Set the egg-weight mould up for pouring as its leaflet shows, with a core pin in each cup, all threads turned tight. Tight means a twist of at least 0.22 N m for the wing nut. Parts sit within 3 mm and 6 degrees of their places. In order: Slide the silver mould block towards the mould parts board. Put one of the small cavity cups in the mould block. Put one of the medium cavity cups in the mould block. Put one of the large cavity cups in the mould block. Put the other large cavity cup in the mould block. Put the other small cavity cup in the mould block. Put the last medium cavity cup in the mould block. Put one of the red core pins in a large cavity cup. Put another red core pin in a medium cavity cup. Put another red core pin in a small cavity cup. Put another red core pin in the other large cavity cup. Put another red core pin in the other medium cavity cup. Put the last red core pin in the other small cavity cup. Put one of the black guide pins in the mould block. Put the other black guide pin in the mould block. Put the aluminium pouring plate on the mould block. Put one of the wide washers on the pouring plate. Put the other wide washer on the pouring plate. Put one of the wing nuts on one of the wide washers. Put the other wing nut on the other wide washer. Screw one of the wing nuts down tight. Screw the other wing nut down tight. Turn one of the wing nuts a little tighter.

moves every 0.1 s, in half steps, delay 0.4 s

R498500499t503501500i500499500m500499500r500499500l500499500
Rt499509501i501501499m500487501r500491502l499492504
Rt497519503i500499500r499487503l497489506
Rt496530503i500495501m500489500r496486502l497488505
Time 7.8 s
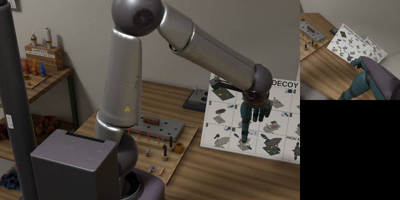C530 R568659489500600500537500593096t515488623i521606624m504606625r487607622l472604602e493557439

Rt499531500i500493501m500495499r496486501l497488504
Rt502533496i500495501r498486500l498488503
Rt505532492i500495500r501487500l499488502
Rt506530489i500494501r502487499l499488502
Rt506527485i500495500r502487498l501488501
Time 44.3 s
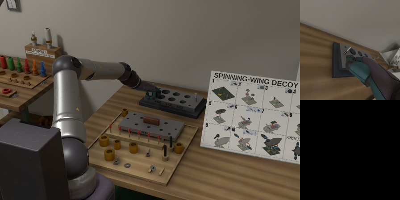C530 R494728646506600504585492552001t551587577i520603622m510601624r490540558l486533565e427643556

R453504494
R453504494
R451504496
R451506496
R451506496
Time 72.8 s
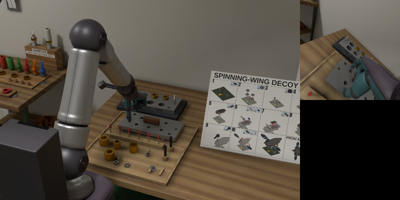C530 R479714596501600502530498595040t515509624i515585626m507543574r490540566l479539560e456599514

R438506347497496500500
R449520374
R463534410
R480532449
hold
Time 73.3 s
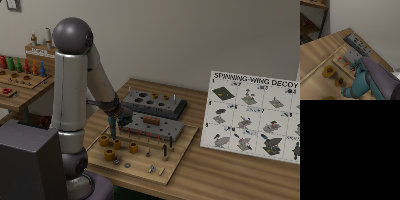C530 R466714565500600502528498596040t515509624i515585626m507543574r490540566l479539560e450590492

hold
hold
hold
hold
hold
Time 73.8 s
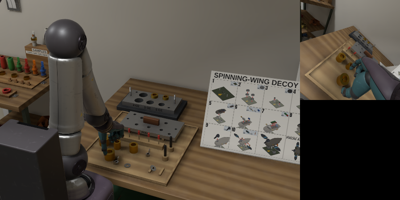C530 R460719551500600501527499596040t515509624i515585626m507543574r490540566l479539560e447589484

R500500500
R500502500
hold
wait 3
R501512498t499504500i500497500
R503526500e533508535
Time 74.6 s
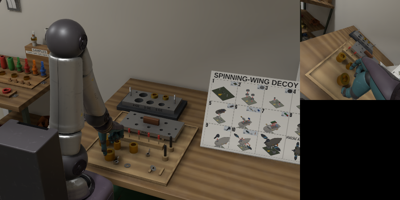C530 R460719551500600501527499596040t515509624i515585626m507543574r490540566l479539560e448589485

R503534500499500502500t500504500i500497500e543512549
R503534500t500504500i500496500e541512547
R501522498e527510533
Rt500503500i500495500
R500504497t500503500i500494500
Rt500504500i500494500
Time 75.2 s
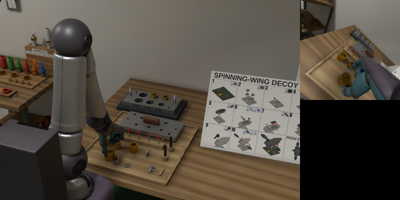C530 R460722551500600500527500596035t515512624i515582626m507543574r490540566l479539560e451590489

Rt500504500i500493500
Rt500504500i500493500
Rt500504500i500492500
Rt501500500i500496499
Rt501508498i502490497m500500499r500500499l500500499
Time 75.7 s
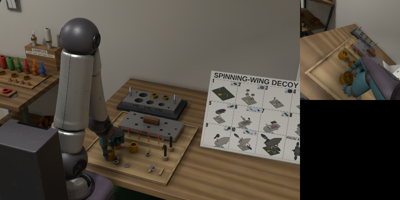C530 R460725551500600500527500596026t515517624i515574626m507543574r490540566l479539560e455591493

R500496500t502517496i503483495m500500497r500500497l500500497
R502472501t501524494i503478493l501500497
R504444511m500500497r500500497
R512414541i503478493m500500497r500500497l501501497
R521398572m500500497
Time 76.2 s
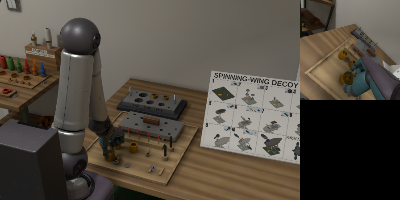C530 R460725551500600500527500596022t515519624i515569626m507543574r490540566l479539560e455591493

R527412595t503522494m500500497r500500497l500500498
R529436602m500500497r500500497l500500498
R528462601
R533476613t502522495m500500497r499501498l500501498
R539486634
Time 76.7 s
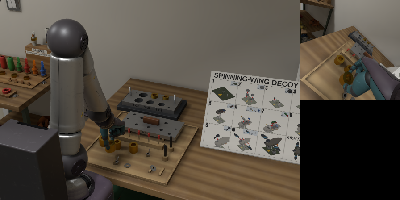C530 R461715556500600500527500596020t514521624i515568625m507543569r491540561l479540555e447588483

R546494655
R548504665m500501499r500501499l500501499
R550508669
R548510670
R548512670t503522494m500501499r500501499
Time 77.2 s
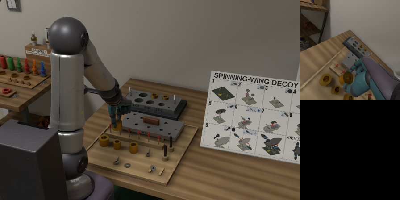C530 R467706577499600500527500596020t515521624i515568625m507543564r490541558l479541552e448590492

R548512670
R548512670
R548510670
R548510670
R548510667
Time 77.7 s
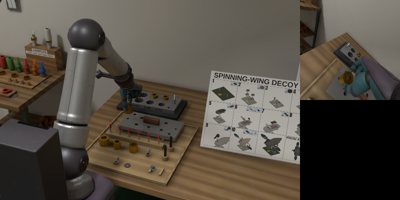C530 R476708611499600499527501596021t515521624i515568625m507544563r490542557l478542551e455600517

R542514647
R535520615
R524520574
R514512540
hold
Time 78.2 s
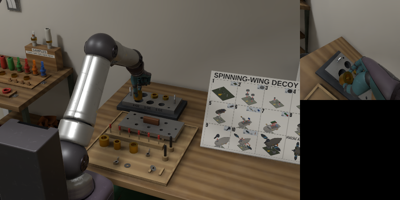C530 R486711644499600499526501596021t516521624i515568625m507545562r490542556l478542551e462620540

hold
hold
hold
hold
hold
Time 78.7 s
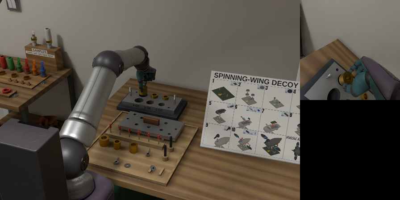C530 R490715660500600499527501596021t516521624i515568625m507545562r490542556l478542551e464637551

R501496496
R501494496
hold
R501494496
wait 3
R500498497501500498500
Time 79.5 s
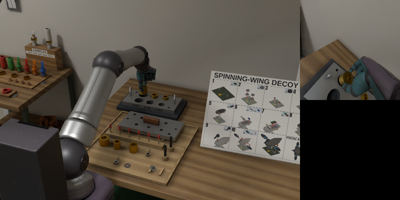C530 R490715660500600500527500596021t516521624i515568625m507545562r490542556l478542551e464637550

R501500498
R501504498
R503506497
R501510496
R501510496
R500512497
R500512497
R500512497
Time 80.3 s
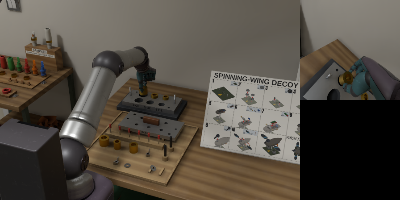C530 R490716660500600500527500596021t516521624i515568625m507545562r490542556l478542551e464637551

R500514497t501522494r500501499
R501514496
R500512497
R500512497
hold
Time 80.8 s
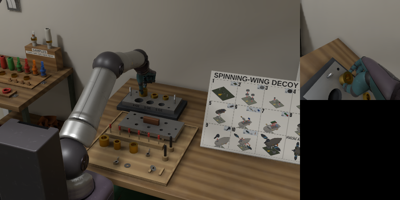C530 R490718660500600500527500596021t516521624i515568625m507545562r490542556l478542551e464638551

hold
R503498497
hold
hold
hold
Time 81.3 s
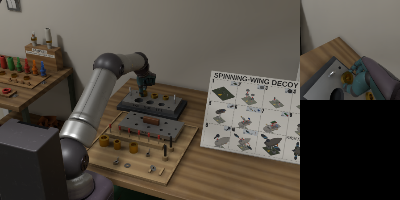C530 R490722660500600500527500596021t515521624i515568625m507545562r490543556l478542551e464640552

Rt501518496i502483495
R500496497t501507499i501493499
Rt500499500i500501500
R500490497t500497500i500503500
R498472490t500496500i500504500
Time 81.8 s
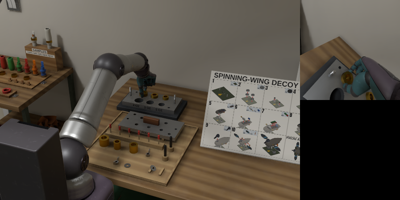C530 R490722660500600500527500596021t515521624i515568625m507545562r490543556l478542551e464640552

R492456478500498500500t500487500i500516500m500499505r500499502l500499503
R476456441500492500500t500490500i500513500m500499506r500498506
R458464403500486500500t500495500m500500506r500499504l501497504
R445478369500482500500m499500506r500499506l501499504
R437486351500480500500m499500505r500499505l500499504
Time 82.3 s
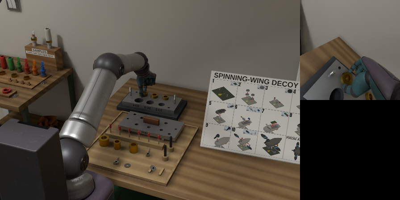C530 R490721660500600501527499596026t515518624i515572626m507545562r490543556l478542551e464639551

R435490344500478500500m500499504r500499505
R431492342497478500500r500500502l500500502
R431492342497478500500m500500501
R431492342497478500500
R431492342499478502500r500500501
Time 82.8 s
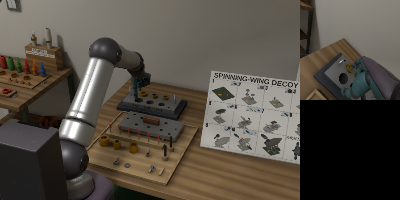C530 R483714643501600501519499598040t515509624i515584626m506544572r490540563l479539557e464620539

R433492343499476502500
R433492343499476502500
R433494343499476502500
R435502347499476502500
R438514355497476500500
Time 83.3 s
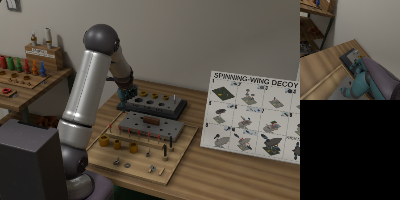C530 R470713613501600501504499600040t515509624i515585626m506544574r490540566l478539559e464603518

R451532387497478500500
R467546423499482502500
R482540459
hold
hold
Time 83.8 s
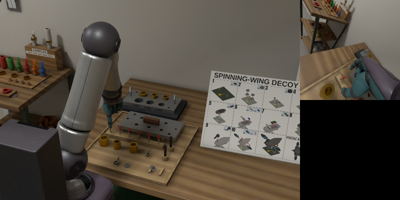C530 R457712583500600501489499599040t515509624i515585626m506544574r490540566l478539559e467595497

R498502496
hold
hold
hold
hold
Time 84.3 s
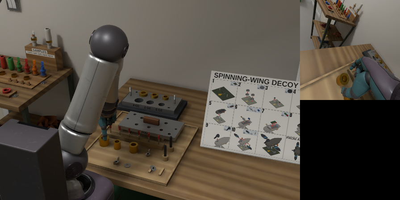C530 R453719574500600500481500598040t515509624i515585626m506544574r490540566l478539559e472597495

hold
R501500498
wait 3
R498512499t500505500i500496500
R498526499
R498534499498500499500i500496500
R500534497t500503500i500495500
R500524497t500503500i500495500
Rt500503500i500495500
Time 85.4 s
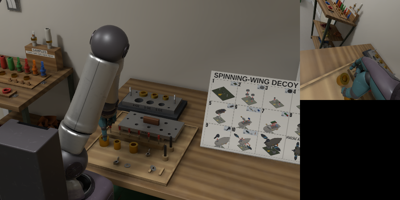C530 R453719574500600500481500598039t515510624i515584626m506544574r490540566l478539559e473597496

Rt500504500i500494500
Rt500504500i500494500
Rt500504500i500494500
Rt500504500i500494500
Rt500504500i500499500
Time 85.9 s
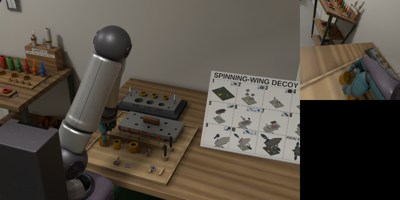C530 R452725574500600500481500598029t515516624i515576626m506544574r490540566l478539559e474599501

R500494497t500504499i500494498r500500499
R501470498t501512497i502486496m500500498r500500497l500500498
R503442505t502519495i503478494m500500497l501500497
R514404527t502522495i503478494m500500497r500500497
R523382553m500500497r500500497l501501498
R541388591502496501500t501522494m500500497l501501498
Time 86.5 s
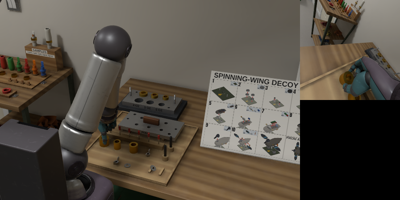C530 R452725574500600500481500598022t515521625i515571626m506544574r490540566l478539559e474599501

R555412621500492500500m500500497r499500497l500500498
R564448645500490500500m500500497l500500498
R571478655500490500500i503479493m500500497r500500497l500500498
R572504661500490500500
R573518659503490500500m500500497r500501498l500501498
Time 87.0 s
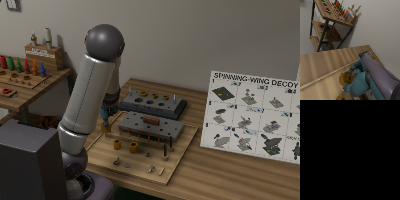C530 R455709580500600500481500598020t515521624i516568626m506544569r491540562l479540555e470595492

R573528659503490500500
R571530658503490500500
R571530658501492498500t502522495m500501499r500501499l500501499
R569530651501492498500
R557534625501494498500
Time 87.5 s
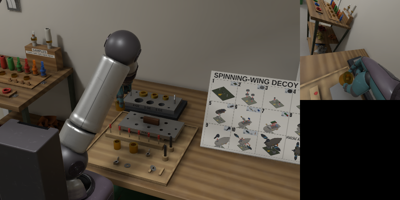C530 R468704610500600499474501596020t515521624i516568626m506544565r490540558l479540552e482606509

R543536595503494500500r499501499
R525526555
R514512527
hold
hold
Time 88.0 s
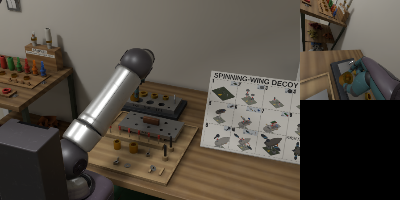C530 R482711640500600499468501595020t515521624i516568626m506545563r490542557l478542551e488630532

hold
hold
Rt503522494r500501500
hold
hold
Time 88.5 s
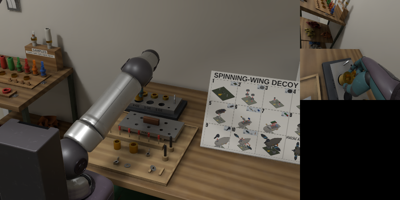C530 R485715648500600500466500594020t515521624i516568626m506545563r490542556l478542551e488638538

R500494497
hold
hold
hold
R498498499503500500500
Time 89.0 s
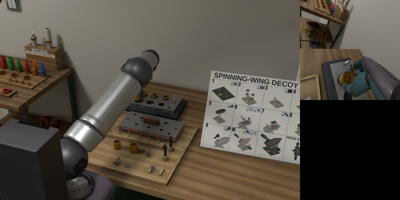C530 R485715648500600500466500594020t516521624i516568626m506545563r490543556l478542551e488638538

R500502500
R500506500
R501510498
R500512497
R500512497
R500512497
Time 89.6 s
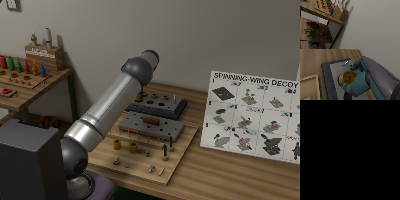C530 R485715648500600501466499594020t516521624i516568626m506545563r490543556l478542551e488638538

R500512497
R500514497
R500514497
R500512497
R500512497
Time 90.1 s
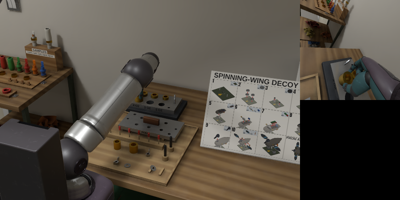C530 R485718648500600501466499594020t516521624i516568626m506545563r490543556l478542551e489639538

hold
R500504497
hold
hold
hold
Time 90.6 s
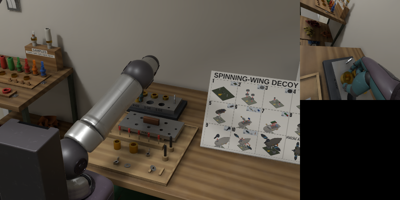C530 R485721648500600501466499594020t516521624i516568626m506545563r490543556l478542551e489641539

Rt502519496i501482495
Rt501508499i501492499
Rt500499500i501501500
R500490497t499497500i501502500
R498472490t500496500i501504500
R495454475t500493500i500510500m500499504r500498503l500499503
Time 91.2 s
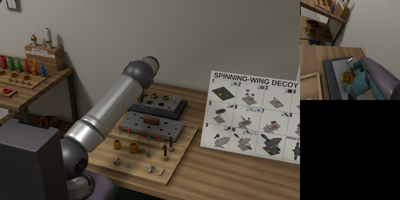C530 R485722648500600501466499594020t516521624i516568625m506545563r490543556l478542551e489641539

R484452435500504500500t499496500i499508500m500498507r500497504
R476458391500508500500m500498507r500497504l501498506
R467470355500510500500t499501500m500500506r500499505l500499503
R464478337500510500500m500501504r500500504l500500503
R462482330499510502500m500501503r500501503l500500502
